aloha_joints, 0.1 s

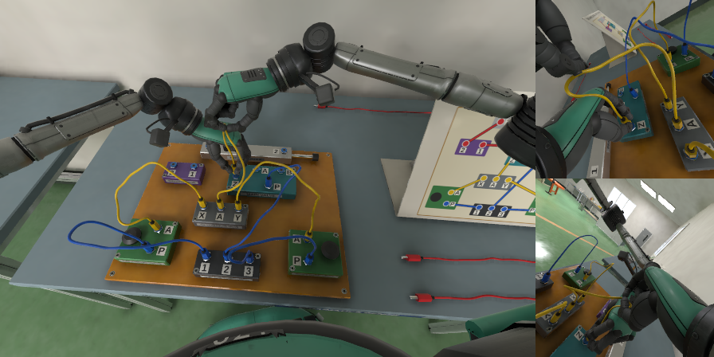R joints 80 46 -79 97 133 -50 -65, 463 -3 1005, -2 44 -90, -6 89 44, 0, tips 17 39 107, 19 52 107, 7 45 63, -10 43 56, -22 42 51. L joints 75 30 -83 80 115 -60 -54, 468 -11 881, -17 -12 -98, 5 99 -13, 3, tips 14 -37 124, 23 -52 125, 6 -59 126, -10 -43 56, -22 -42 51. Torso joints 272. Base. Head -11 49. Camera 116 -15 1316, 57 -13 -81, -20 -98 2
[1.313, 0.531, -1.457, 1.399, 2.000, -1.046, -0.946, 0.04, 0.014, -0.037, 0.124, 0.023, -0.052, 0.125, 0.006, -0.059, 0.126, -0.010, -0.043, 0.056, -0.022, -0.042, 0.051, 1.388, 0.807, -1.380, 1.690, 2.317, -0.879, -1.127, 0.00, 0.017, 0.039, 0.107, 0.019, 0.052, 0.107, 0.007, 0.045, 0.063, -0.010, 0.043, 0.056, -0.022, 0.042, 0.051, 0.272, 0.000, 0.000, 0.000, -0.199, 0.852]

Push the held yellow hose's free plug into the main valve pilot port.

[1.310, 0.529, -1.457, 1.396, 1.998, -1.043, -0.949, 0.00, 0.012, -0.047, 0.121, 0.023, -0.052, 0.124, 0.006, -0.048, 0.120, -0.010, -0.043, 0.056, -0.021, -0.041, 0.051, 1.379, 0.806, -1.380, 1.686, 2.315, -0.876, -1.135, 0.00, 0.018, 0.046, 0.103, 0.020, 0.047, 0.105, 0.007, 0.045, 0.063, -0.011, 0.042, 0.056, -0.021, 0.041, 0.051, 0.272, 0.000, 0.000, 0.000, -0.198, 0.852]
